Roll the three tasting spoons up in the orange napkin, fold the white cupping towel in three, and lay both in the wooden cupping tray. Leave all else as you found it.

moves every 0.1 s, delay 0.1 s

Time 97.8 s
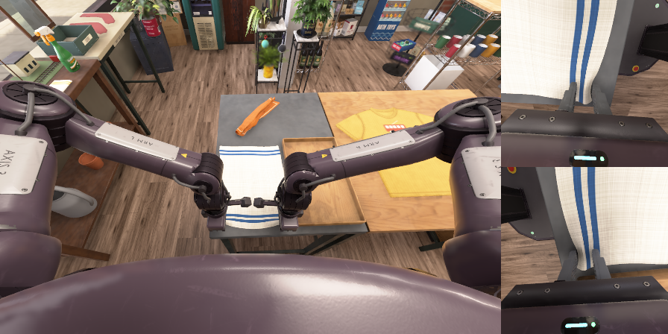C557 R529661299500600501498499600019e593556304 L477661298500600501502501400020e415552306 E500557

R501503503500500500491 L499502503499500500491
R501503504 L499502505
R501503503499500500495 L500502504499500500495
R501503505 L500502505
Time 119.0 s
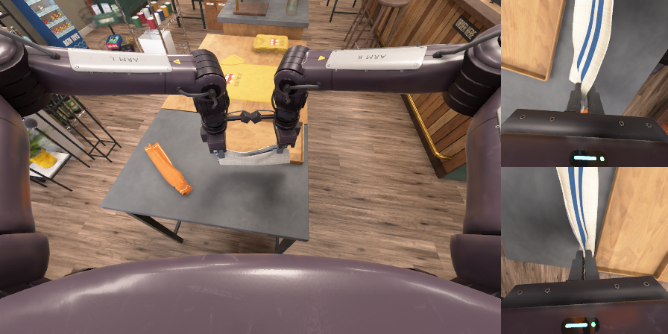C557 R526627349500600500489500599003e580533307 L476628344500600500511500401010e417532308 E500557

B525553460
B523548464
B519541469
B516534474
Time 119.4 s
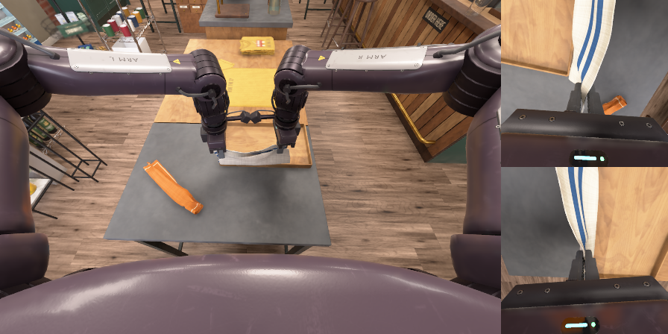C557 R526627349500600500489500599003e581533306 L477628344500600500511500401010e419532306 E500557

B512526480
B508518487
B503509494
hold
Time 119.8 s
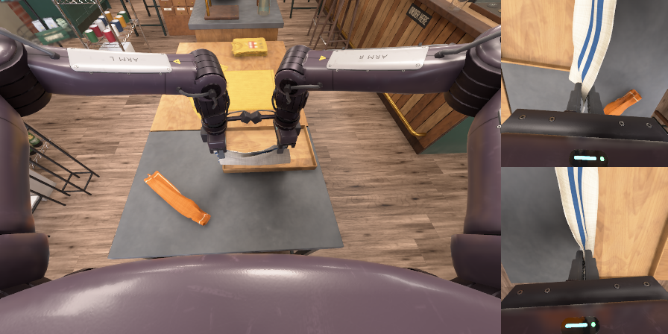C558 R526627349500600500489500599003e583532306 L477628344500600500511500401010e420532304 E500557

hold
hold
hold
hold
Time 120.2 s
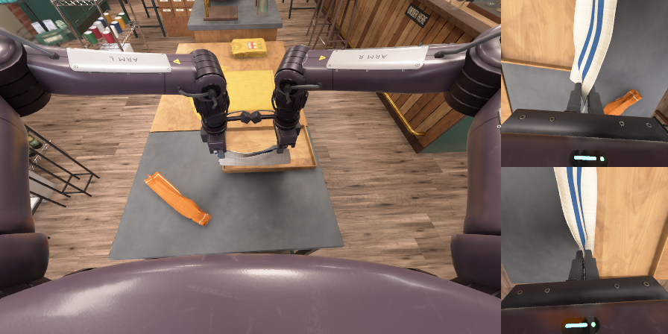C557 R526627349500600500489500599003e581533307 L476627344500600500511500401010e418532305 E500557

hold
hold
hold
hold
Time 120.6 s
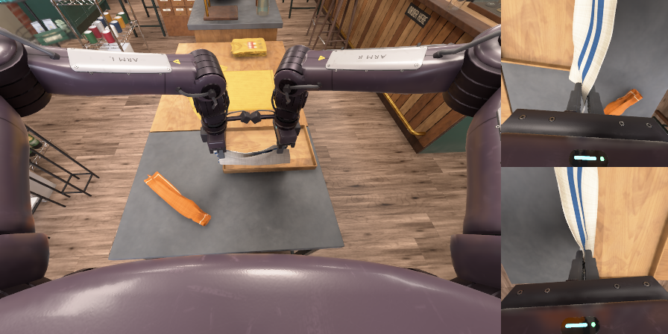C557 R526628349500600500489500599003e582533306 L476628344500600500511500401010e419532305 E500557

hold
hold
hold
R508500512507501501500 L508500513507501500500
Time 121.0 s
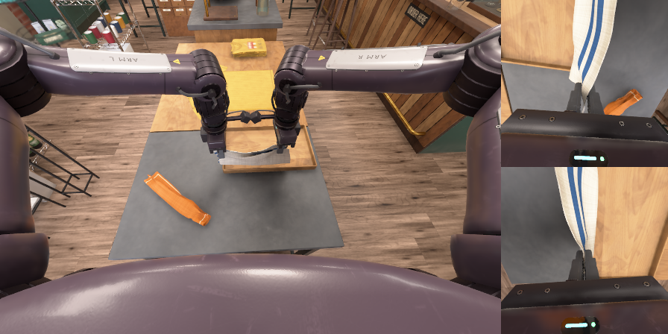C557 R526627349500600500489500599003e582533307 L476627344500600500511500401010e419532305 E500557

R517501525513502501500 L517500527513502501500
R521501530515502501500 L521500531515501502500
R521501530516501502500 L521501531516501502500
R520501530517501502500 L520501532517501501500
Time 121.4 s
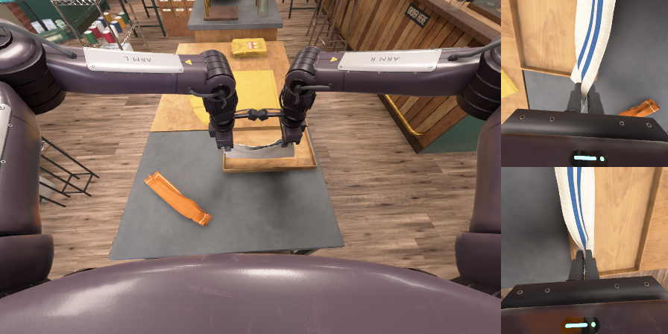C557 R532628358499599515491485598003e587533305 L482628354498599515509515402010e425532307 E500557

R519500529516501501500 L519501531516501501500
R518501529516501501500e512504494 L518502531516501501500e522504505
R517504530516501501500 L516503531516501500500e522506505
R512510529516501501500 L512509531516501500500e518510504
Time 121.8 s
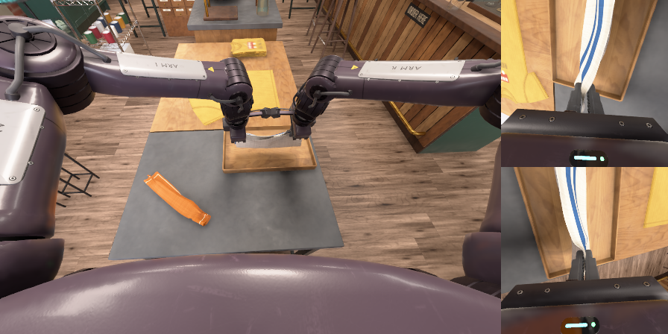C557 R540629372497592538493462592003e595535301 L491629368497592538507538408010e433534309 E500557

R507517526515501501500 L507518528515501501500e516517504
R502526517510501501500 L502527518511501501500
R500532506 L499532507504500500500
R498531492497500500500 L498531493496500499500
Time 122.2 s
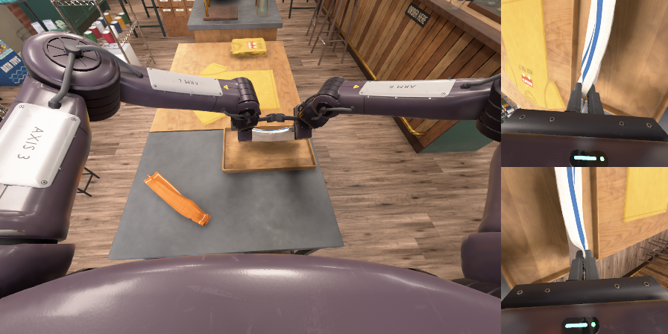C557 R544637383497583556495444583003e596541301 L494637380496583556505556418010e440540311 E500557

R499526481491500499500 L499526481491500499500
R500522474489500499500 L500523474489500499500
R500521472488500499500e493504503 L501521472488500499500e505510500
R501519470487500499500 L501519471487500499500
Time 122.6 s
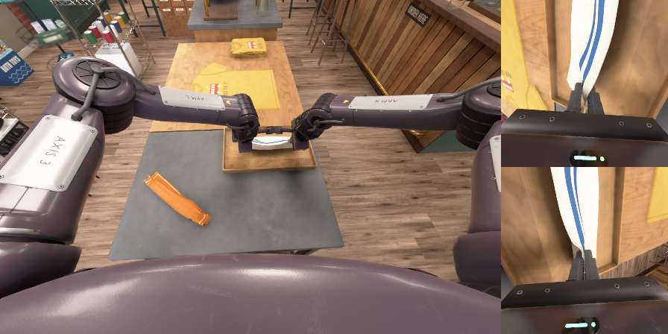C557 R544650375497589545495455589003e594547303 L495650372497589545506545411010e441548311 E500557

R501515472488500499525 L501516472488500499518
R500509482493500500500 L500509482
L499502493498500500500
hold
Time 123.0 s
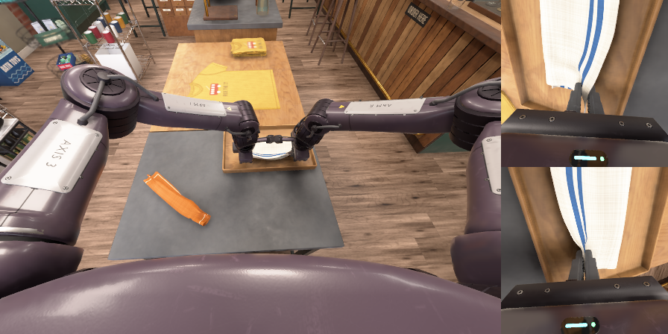C557 R545656367498594533494467594003e594548303 L496656364498594533506533406010e441550311 E500557

hold
hold
R499499498499500500500 L499499498499500500500
R500500494494500499500 L500500494494500499500
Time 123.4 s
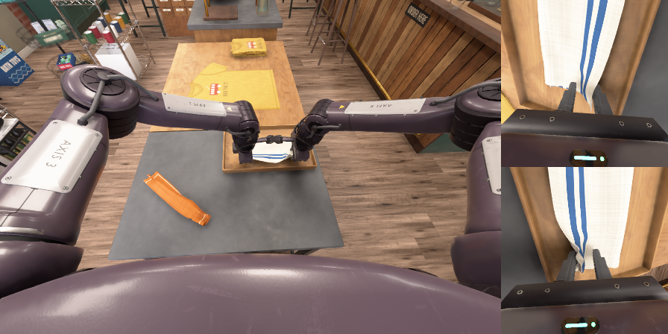C557 R545656367498594533494467594028e594548303 L495656364498594533506533406028e441550312 E500557

R500501490488500499500 L500501490488500499500
R499502488486500499500 L500502488486500499500
R499502488486500499500 L500502488486500499500
R500501488486500499500 L499502488486500499500
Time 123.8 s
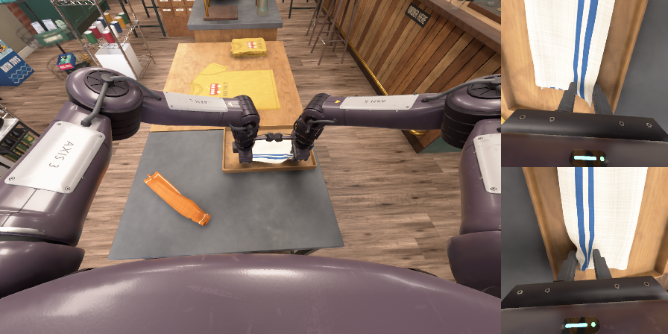C557 R545657363499598518494482598028e590548305 L496657360499598518506518402028e442551312 E500557

R500497488487500499500 L499498489487500499500
R496479490492500500500e490488504 L496481492492500500500
R489462490497500500500 L490464495497501500500
R476467481499504500500 L475468493500504500500
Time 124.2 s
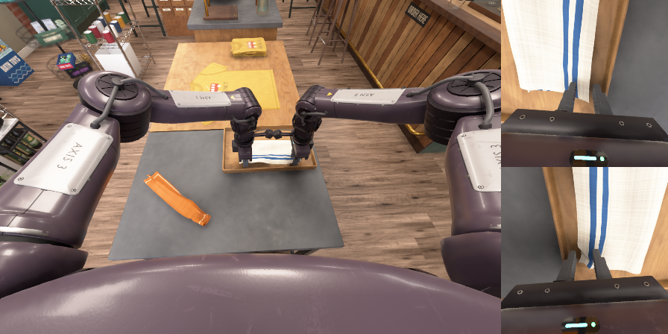C558 R544652358499600500494500600028e585544306 L495653356500600500506500400028e442548311 E500557

R463484472500509499500 L461483490500508500500
R457494470500510499500 L454493492500510500500
R456499470500510500509 L453498492500511500509e467490492
R458500470500511500500e481505507 L454500491499511500500e469490490
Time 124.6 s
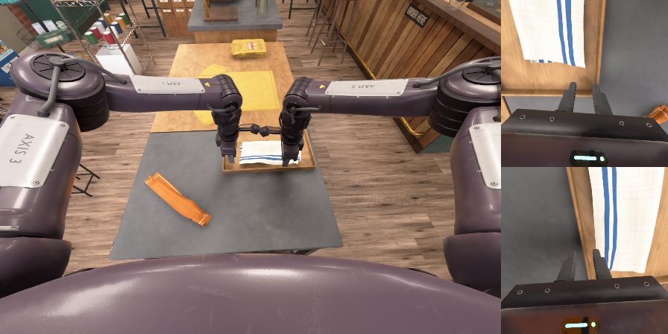C557 R531646349500600500504500600028e583544308 L481646354500600501496501400028e429544310 E500557

R458499468500511500517e477504507 L454498490500510500518e467492488
R458498468500510500500e475506507 L454498490500510500500e467493486
R458499468500510500526e473509507 L453499490500510500511e470494485
R457499469500510500500e470509506 L454500490500510500500e470500484
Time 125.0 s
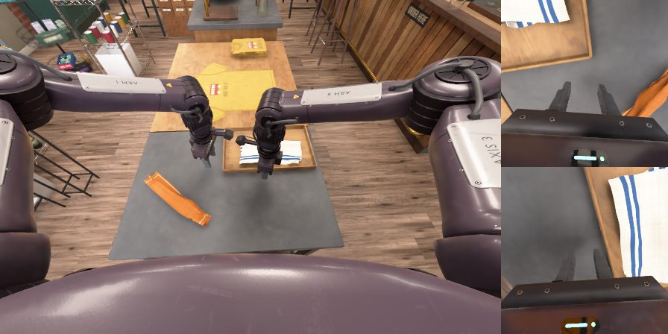C557 R512645335500600500521500598037e575545310 L461645349500600500479500402046e414538304 E500557

R458499469500510501510e466504505 L454499491500510501508e468505481
R458499469500510501500e464501503 L454499491500510501500e470507480
R458499470500511500509e460496501 L455499490500511500509e472507479
R459499470499511500500e460498499 L455499490500511500500e474505478
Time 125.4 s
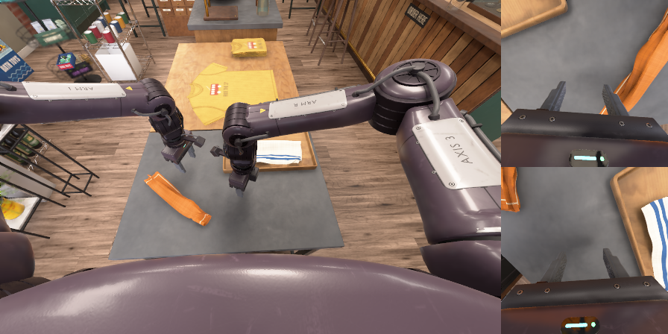C557 R493645322500600501536499593062e561547312 L440645346500600500464501407062e399539294 E500557

R459499469500510500508e461505498 L455499490500510500508e477507478
R459499469500510500500e460509494 L455499491500510501500e480506479
R460501470500510501509e461510492 L456500491500510501509e483505480
R464510472500508501500 L461509492500508500500e486511483
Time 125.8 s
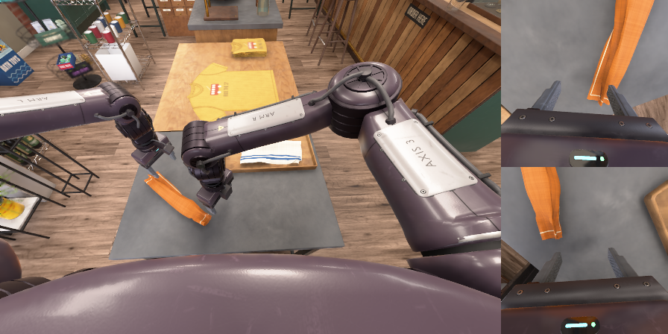C557 R472645307501600500552500585086e539549310 L417645341500600500448501415086e386542281 E500557

R470517476500506500500 L468517493500506501500e492514491
R483512486 L482513495
hold
L502499499500500500500
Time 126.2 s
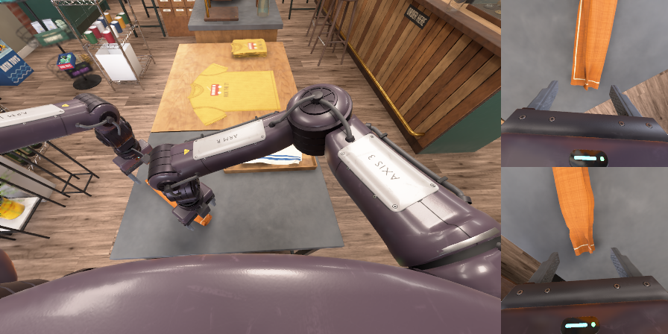C557 R462651299501600500558499581088e530554307 L406651339500600500442500419088e384546278 E500557

R502499500500500501500
hold
hold
hold
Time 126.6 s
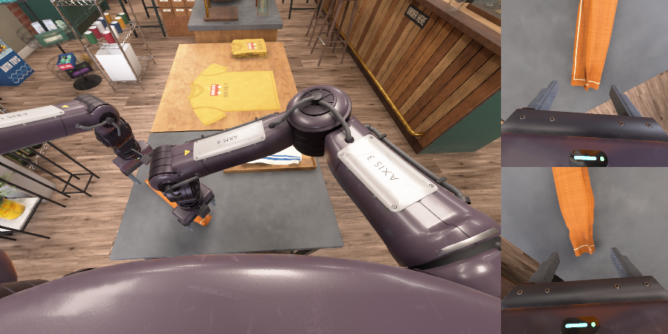C557 R462651299500600500558500581088e529554307 L406651339500600500441500419088e383546278 E500557

hold
R502499499 L502498499
hold
hold
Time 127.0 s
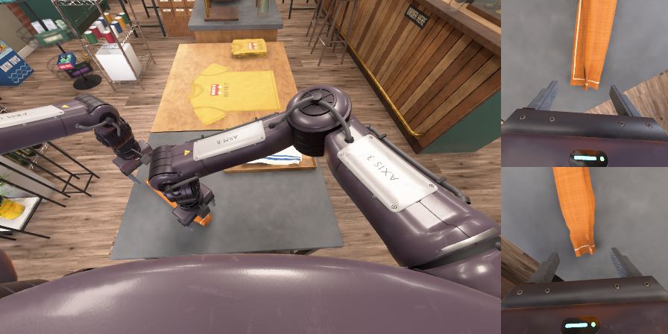C557 R462651299500600500558500581088e530554307 L406651339500600500442500419088e383546278 E500557

hold
R500508498500500500497 L500508498500500500497
R499517498500500500497 L499516497
R499521498 L499520498
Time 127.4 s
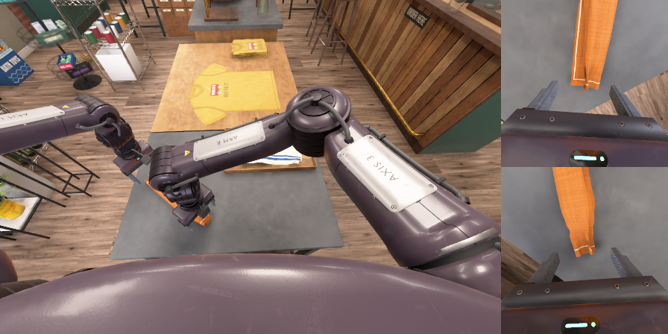C557 R462652299500600500558500581088e529555307 L406652339500600500442500419088e383546278 E500557

R500520499 L501519499
R501515499 L501516499
R502510499 L501510498
R501505498 L501504499
